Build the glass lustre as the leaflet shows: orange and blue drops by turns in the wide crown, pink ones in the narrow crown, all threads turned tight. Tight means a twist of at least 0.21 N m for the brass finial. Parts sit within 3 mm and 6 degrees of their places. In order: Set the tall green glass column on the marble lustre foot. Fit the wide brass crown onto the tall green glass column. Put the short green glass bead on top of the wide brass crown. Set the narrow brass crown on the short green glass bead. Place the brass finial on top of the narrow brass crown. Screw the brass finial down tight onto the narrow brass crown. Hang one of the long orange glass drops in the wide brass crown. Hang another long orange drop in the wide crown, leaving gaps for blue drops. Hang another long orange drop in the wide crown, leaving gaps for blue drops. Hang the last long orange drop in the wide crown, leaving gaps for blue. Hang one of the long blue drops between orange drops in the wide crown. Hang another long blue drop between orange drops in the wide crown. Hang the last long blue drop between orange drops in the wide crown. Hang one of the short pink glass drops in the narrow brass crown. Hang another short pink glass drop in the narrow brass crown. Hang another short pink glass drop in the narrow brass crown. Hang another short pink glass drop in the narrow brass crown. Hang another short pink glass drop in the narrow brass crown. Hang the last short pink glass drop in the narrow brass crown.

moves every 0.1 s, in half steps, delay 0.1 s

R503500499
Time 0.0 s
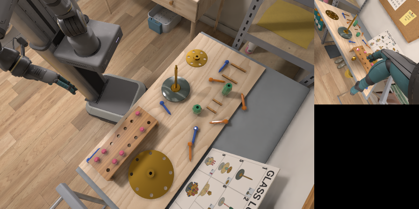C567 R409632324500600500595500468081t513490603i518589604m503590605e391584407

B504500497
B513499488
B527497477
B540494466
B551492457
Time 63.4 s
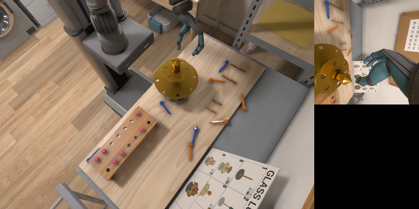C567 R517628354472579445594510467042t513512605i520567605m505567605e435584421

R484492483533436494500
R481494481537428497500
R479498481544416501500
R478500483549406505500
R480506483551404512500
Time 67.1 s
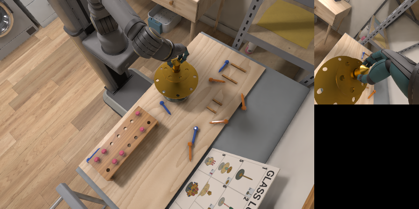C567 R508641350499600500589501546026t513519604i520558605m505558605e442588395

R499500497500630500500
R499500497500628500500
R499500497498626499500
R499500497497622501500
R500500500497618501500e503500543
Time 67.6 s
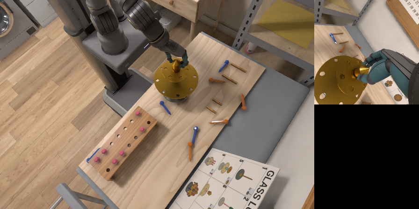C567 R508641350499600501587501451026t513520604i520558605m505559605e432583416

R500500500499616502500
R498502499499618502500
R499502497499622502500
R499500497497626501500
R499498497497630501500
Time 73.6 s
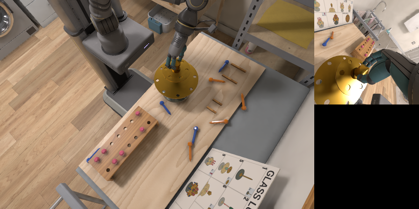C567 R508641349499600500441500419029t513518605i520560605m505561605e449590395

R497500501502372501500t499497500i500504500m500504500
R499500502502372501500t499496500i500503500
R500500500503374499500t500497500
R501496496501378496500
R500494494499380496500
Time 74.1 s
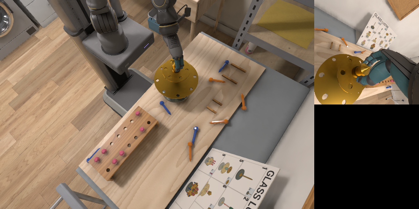C567 R508641350498600502534502406037t513515605i520564605m506565605e436584418

R500496494499382496500
R499498496499382497500
R501500496501378498500
R503500499501374498500
R503500499501372498500
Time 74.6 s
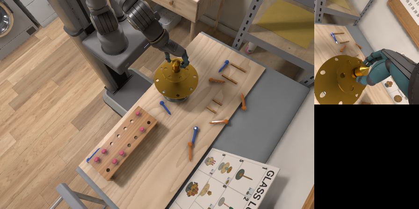C567 R508641350499600501595502470037t513514605i520564605m506565605e433583416

R501498498501372498500i500501500
R501500498501372498500
R499500497501372498500
R501500498502376501500t500504500i500497500m500496500
R499500497502390501500t500505500i500496500m500495500
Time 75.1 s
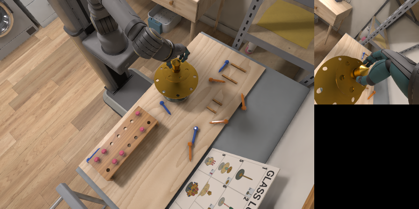C567 R508641349500600500577500564038t513514605i520565605m506565605e442588395

R498500499502414501500t500505500i500496500m500495500
R498500499500450500500t500505500i500496500m500495500
R499500502500478500500i500496500m500499500
R500500500t500502499i500501500
Rt500506499i500499500m500497499
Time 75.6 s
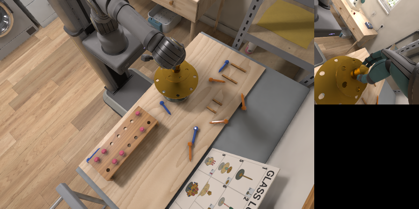C567 R508641349500600500537500593028t513519605i520559605m505560606e450596383

Rt500510497i499497499m500495498
R500500500500510500500t500511497
R500500500500534500500i499496499m500494498
R500498500500566500500t500510498
R500498500500596500500t500509499i500497500m500495499
R500498500498616499500
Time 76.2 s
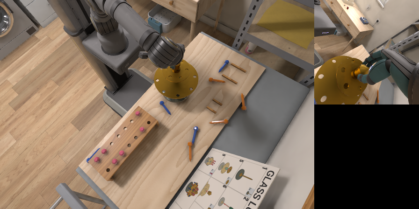C567 R508641349499600500553500585026t513520604i520559605m506559605e447594386

R500498500498624499500
R500500500498626499500
R501500498500628500500t501510497m499494498
R501500498500628500500t502511497i499497499
R501500498500626500500
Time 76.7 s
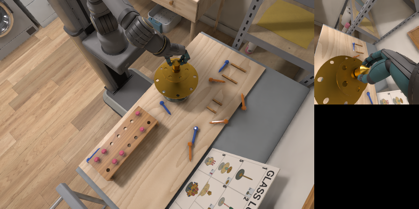C567 R508641350499600500600501507026t512520604i520558605m506559605e436584407

R501500498498622499500t502510498i499496499m500493498
R501498498498618499500e498500552
R501500498497618501500
R501500498499618502500
R501500498499620502500
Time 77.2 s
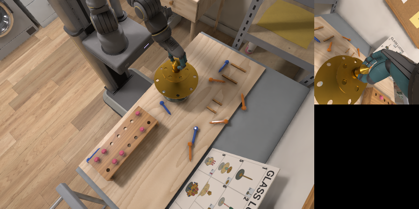C567 R508641350499600501564501423026t513521604i520559605m505560605e433583421

R499500497497624501500
R499498496497628501500
R499498496498630499500
R499498496498628499500
R497500497497616501500
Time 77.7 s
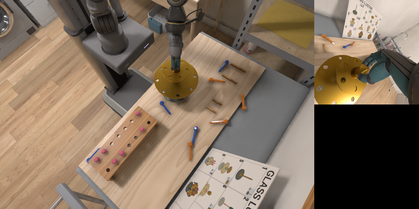C567 R508641350500600501474501403026t513521604i520559605m505560605e440585405

R496500499499598504500t500508498m500494498
R498500499499544502500t500504500i500499500m500498500
R498500499500482500500t500501500i500501500m500501500
R498498499500424500500t500499500i500502500m500502500
R498498499500394500500t500499500i500502500m500502500
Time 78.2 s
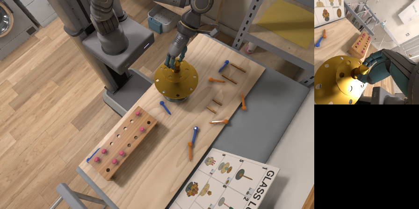C567 R508641349500600500428500431028t513519605i520559605m505560606e450591392

R498498499500402500500t500498500i500503500m500503500
R498500499500426500500t500497500i500504500m500504500
R499500497500446500500i500502500
R501500498500454500500t500497500i500501500
R501498498500458500500
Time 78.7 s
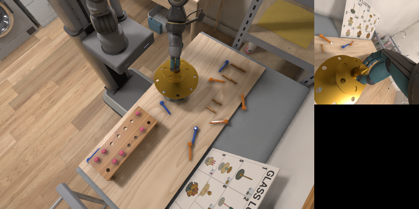C567 R508641349499600500484500401035t513516605i520564605m506564605e439584408

R500498500502456501500t499499500i500501500
R500500500503436499500
R498502499503408499500
R499498497501390498500
R499496496499384497500
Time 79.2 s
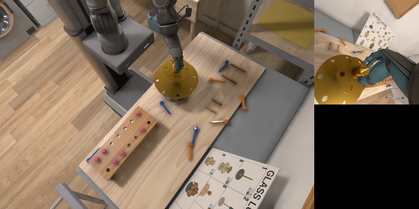C567 R508641350499600501529501404038t513514605i520564605m506565605e435583419

R501498496500382500500
R501500496500380500500
R501500498500378500500
R503500499501374498500
R503498499501372498500
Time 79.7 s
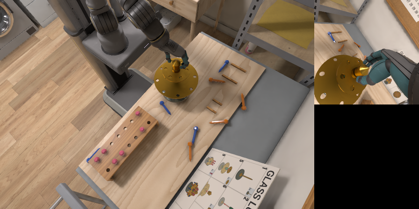C567 R508641349498600500593502465038t513514605i520564605m506565605e433583415

R503500499503370499500
R501500498503370499500
R498502499503372499500
R498500499501380498500t500506500i500495500m500495500e546550401
R498500499500394500500
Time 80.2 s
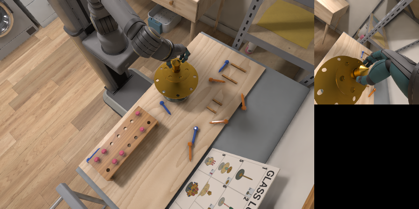C567 R508641349499600500580501560038t513514605i520564605m506565605e442589394

R499500497500420500500t500506500i500495500m500494500
R500500500502456501500t500501500i500498500m500498500
Rt500504499m500498499
Rt500509498i499498500m500497499
R500500500500500500500t501512497i499496499m500496498
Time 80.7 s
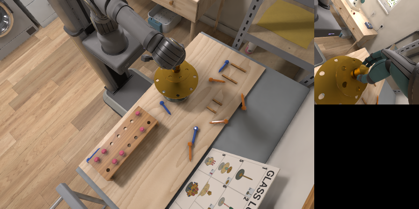C567 R508641349500600500538500593028t513519605i520560605m505560605e449596382

hold
R500498500500512500500t501512497i500495499m500495498
R500498500500540500500m500495499
R499498502500572500500
R499498502498602499500
R499498502497618501500
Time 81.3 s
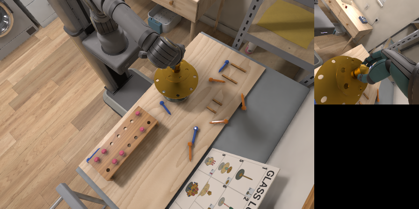C567 R508641349499600500556500583026t513520604i520559605m506559605e446593385

R500498500499626502500
R500498500500628500500
R500498500498628499500
R500500500498628499500
R501500498498628499500
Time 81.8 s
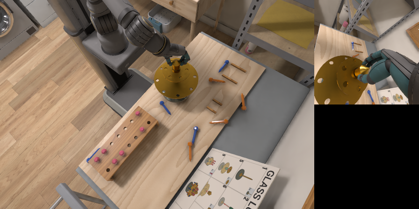C567 R508641350499600500600501502026t512520604i520558605m506559605e436584408

R501498498498626499500
R501498498497620501500
R501500498497618501500e516502528
R501500498499618502500
R499500497499622502500
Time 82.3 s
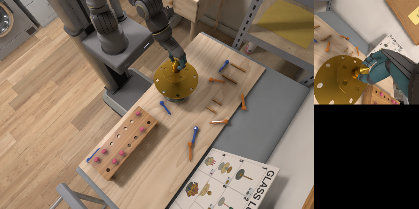C567 R508641350499600501559501420026t512521604i520559605m506560605e433583421

R499500497497624501500
R499498497496628501500t502510498i499494499m499493498
R499498496496630501500
R499498496497626501500
R499500497499612502500
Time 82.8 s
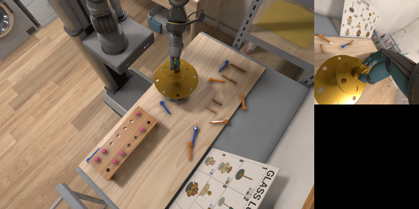C567 R508641350500600501468501405026t513521604i521559605m505560605e441586403

R498500499499584502500t501508498i499496499m500496499
R498498499499524502500t500502500i500499500m500499500
R498498499499464502500t500499500i500501500m500501500
R498498499500412500500t500499500i500502500m500502500
R498498499501386498500t500499500i500502500m500503500
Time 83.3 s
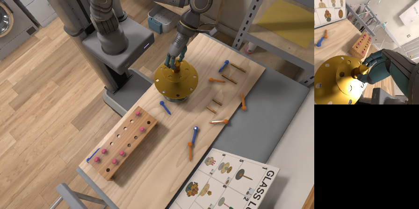C567 R508641349499600500430500428028t514519605i520559605m505560605e449591392

R497500501502374501500t500498500i500503500m500503500
R497500501502372501500t500495500i500504500m500504500
R500502500502374501500t499496500m500502500
R501498496501378498500
R502496494499380496500
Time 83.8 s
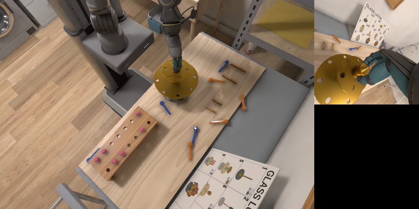C567 R508642350498600502516502401037t513515605i520564605m505564605e436584417

R500494494499382496500
R499496496499382497500
R499498497501380498500
R501500498501376498500
R503500499501372498500
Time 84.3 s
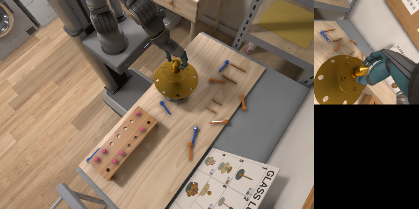C567 R508641350498600500588502452038t513514605i520565605m505564605e433583417

R503500497501370498500
R503500499501370498500
R501500498503372499500
R499500497502372501500t500503500i500499500m500499500
R499500497502384501500t500507500i500495500m500495500
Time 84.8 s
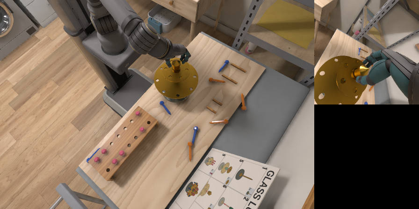C567 R508641350499600500588501548038t513514605i520565605m505564605e440587397

R498500499500400500500
R500500500500432500500t500505500i500495500m500495500
Rt500502500i499499500m500499500
R500500500502490501500t500506499i499498500m500498499
Rt500510497i499497499m500496498
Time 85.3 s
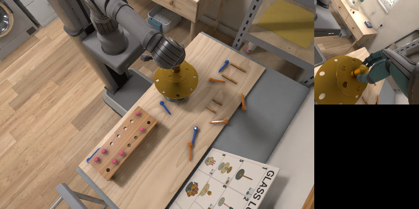C567 R508641349499600500538501592028t514519605i520560605m505560606e449596382

Rt500511497i500496499
Rt500512497i500494499m500494499
R499498502500520500500
R499498502498548499500
R499498502498582499500
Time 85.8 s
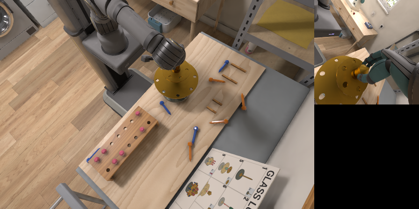C567 R508641349499600500540500592026t513520604i520558605m505559605e449596382

R502498501498608499500
R502498501500622500500
R500498500500626500500
R500500500500626500500
R500500500498628499500
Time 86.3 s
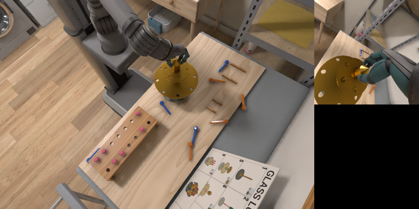C567 R508641350499600500593501536026t512520605i520558605m505559606e439586400

R501500498497628501500
R499500497497626501500
R501498498498604499500
R501498498498574499500e501500538
R501498498498550499500
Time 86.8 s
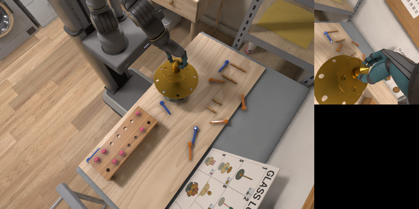C567 R508641350499600500583501444026t512521604i521558605m505559606e432583418

R499498497500540500500
R499498497500538500500
R499498497500538500500
R499500497499544502500
R498500499501568503500
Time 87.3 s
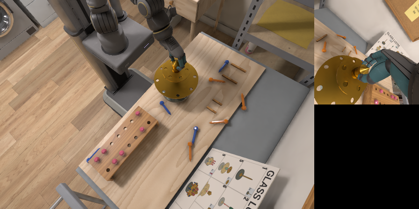C567 R508641350500600500558500419026t513521604i521558605m505559606e434583422

R498502499501594503500
R499500497500616500500t502511498m500493498
R499500497498626499500
R499498497498630499500
R499500497498628499500
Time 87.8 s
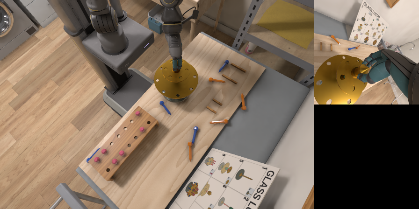C567 R508641350499600501491501400026t514521605i521559606m505560606e438584410

R499500497497614501500t500510498m500494498
R498500499497594501500t500508498i499496499m500496498
R498500499499536502500t500503499i500499499m500498499
R497500501500476500500t501500500i500501500m500501500
R496498501500420500500t501499500i500502500m500501500
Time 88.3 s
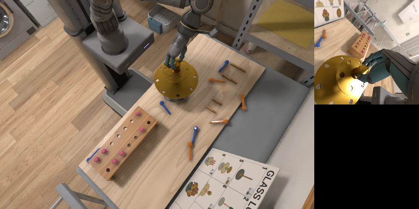C567 R508641349500600500424500435026t513520605i521559605m505559605e451592390

R497498501500390500500t500499500i500502500m500502500
R498498499502376501500t499498500i500503500m500503500
R499502502502372501500t499495500i500505500m500505500
R500502500502374501500
R501500498501376498500i499502500m500502500
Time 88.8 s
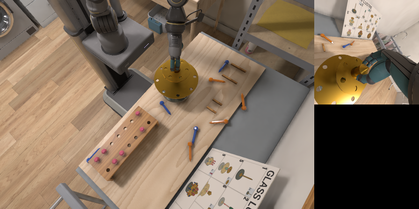C567 R508642350499600501492501400033t514517605i521563605m505563606e438584410

R499494496499380496500t499499500
R500494494499382496500
R499496496499382497500
R501500496501380498500
R501500496501376498500
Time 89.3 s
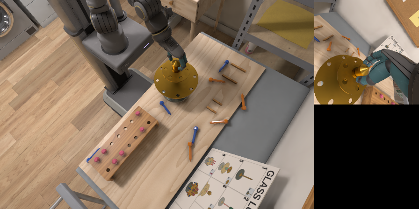C567 R508641350499600500575501434039t513514605i520565605m505565606e433583420

R503498499501374498500
R503498499501372498500
R501500498501372498500
R501500498500370500500
R499500497500372500500
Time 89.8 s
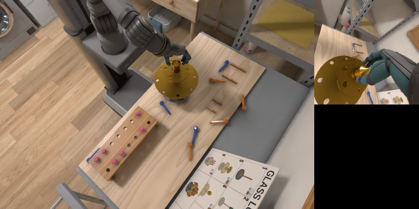C567 R508641350499600500597501525039t513514605i520565605m505565606e438585403

R500500500502380501500t500506500i500495500m500494500
R498502499502396501500
R498500499502424501500t500506500i500495500m500494500
R498500499502460501500t500501499m500498499
Rt500505499m500498499
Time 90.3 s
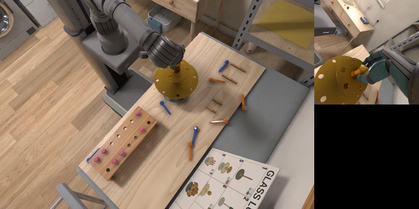C567 R508641349499600500543500590029t513518605i520560605m505560606e448595383

R500500500500498500500t500509498i500498499m500496498
Rt500512497i500497499m500495498
hold
R502498501500516500500i499496500m500495499
R502498501500542500500t499507499i499498500m500496499
R501498503500576500500
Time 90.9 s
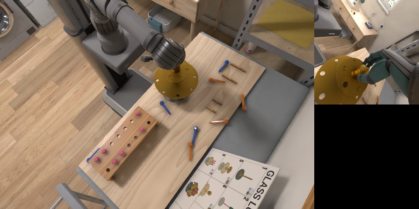C567 R508641349499600500539500592026t514520604i520558605m505559605e449596382

R501498503498602499500t500509498i500497499m500495499
R500498500498620499500t500508498i500498499m500496499
R500498500500626500500m500497499
R501500498500628500500t501509498
R501500498500628500500m500496499
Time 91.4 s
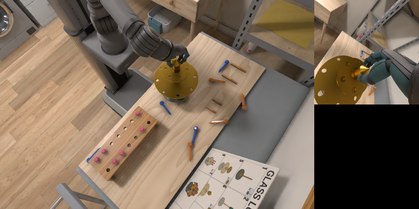C567 R508641350499600500592501539027t512519604i520558605m505559605e439586399

R501498498497626501500t502510498m500495499
R500498500498624499500t502510498i499497500m500494499
R501498498498622499500t502510498i499496499e489500568
R501500498498618499500i499495499
R501500498499618502500m499492498
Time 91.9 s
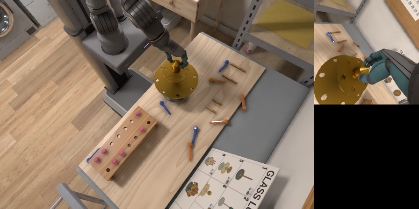C567 R508641350499600501584501446026t512521604i520559605m506560606e432583418

R500500500499618502500
R499502497499622502500
R499500497497624501500
R499498497497628501500
R499496497497628501500
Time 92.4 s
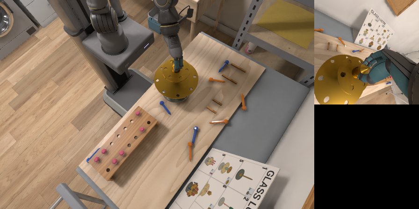C567 R508642350499600501507501400026t513522604i520560605m505560606e437584415

R497498497497626501500
R497500497497612503500
R496500499499586504500t500506498i499496499m500495498
R498498499499526502500t500502500i500499500m500499500e517516478
R498498499500464500500t500501500i500501500m500501500
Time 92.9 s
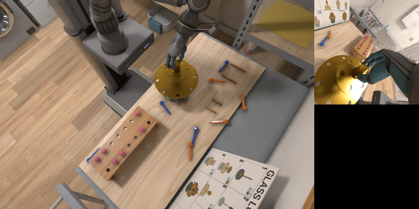C567 R508642349500600500427500432026t514520604i520559605m505559606e450592391

R497498501501412498500t500499500i500502500m500502500
R497498501502386501500i500503500m500503500
R497500501502374501500t499498500i500503500m500503500
R500502500502372501500t499497500i500504500m500504500
R500502500501374498500t500496500i500502500
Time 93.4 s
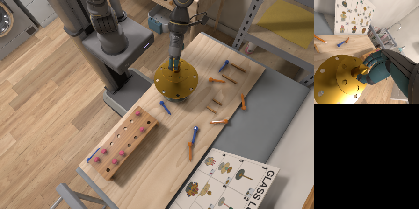C567 R508642350499600501476501403031t514518604i520562605m505562606e439585404

R501498496499378497500t500497500
R500492494499380496500
R500494494499382497500t499499500
R499498496501382498500
R501500496501380498500m501500499
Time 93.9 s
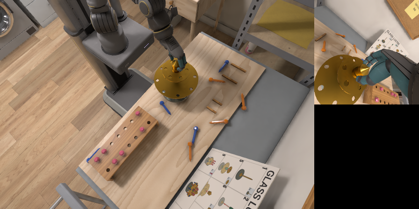C567 R508642350499600501565501424037t514515604i520564605m505565606e434584422

R503500499501376498500
R503498499501372498500
R503498499501370498500
R501500498501370498500
R499502497501372498500
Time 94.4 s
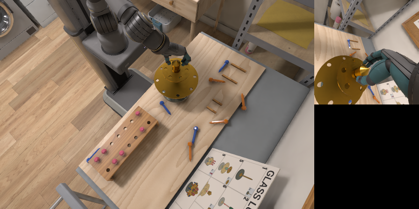C567 R508641350499600500600501510037t513515604i520564605m506565605e436584406

R499500497500374500500t500501500
R499500497502384501500t500505500i500496500m500496500
R500500500502400501500
R500500500502432501500t500504500i500495500m500496500
R500500500500464500500t499499500i500496500m500496500
